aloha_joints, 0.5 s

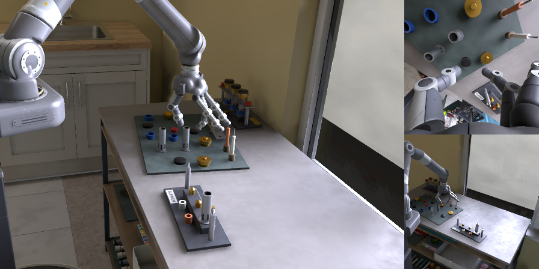R joints -22 42 -47 109 26 52 2, 567 -141 152, 2 -5 -100, 48 -88 5, 46, tips 0 -36 176, 30 124 157, 0 34 178, -30 125 157. Torso joints 815. Base. Camera -284 -1272 759, 57 71 -42, 80 -60 6
[-0.392, 0.729, -0.817, 1.902, 0.450, 0.913, 0.040, 0.30, 0.000, -0.036, 0.176, 0.030, 0.124, 0.157, 0.000, 0.034, 0.178, -0.030, 0.125, 0.157, 0.815, 0.000, 0.000, 0.000]

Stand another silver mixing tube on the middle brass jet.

[-0.480, 0.806, -0.777, 1.816, 0.474, 0.927, 0.175, 0.31, 0.000, -0.036, 0.176, 0.030, 0.124, 0.158, 0.000, 0.034, 0.178, -0.030, 0.125, 0.157, 0.815, 0.000, 0.000, 0.000]
